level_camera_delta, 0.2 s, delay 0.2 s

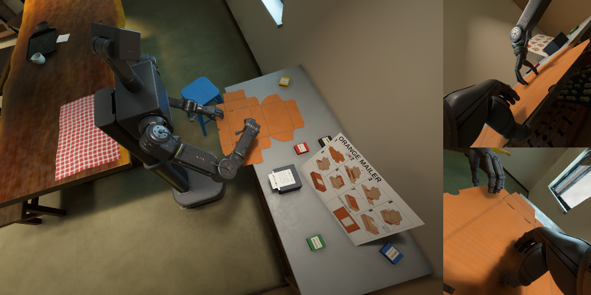R 4 1104 641, 0 100 1, -8 -1 100, 50, tips 12 8 105, 18 71 106, 3 70 105, -10 71 102, -24 73 92. L -173 1105 734, 56 82 -11, -80 57 16, 50, tips 13 -8 104, 18 -70 105, 3 -70 105, -10 -71 102, -24 -73 92. Base. Camera 1119, -12 89 43, 99 14 0

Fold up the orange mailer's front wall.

R499508499499500501483t501511500i499495499m500497499r500501500l501500500 L526466501502493510492t500500500i500500500m500500500r500499500l500499500 B500500500
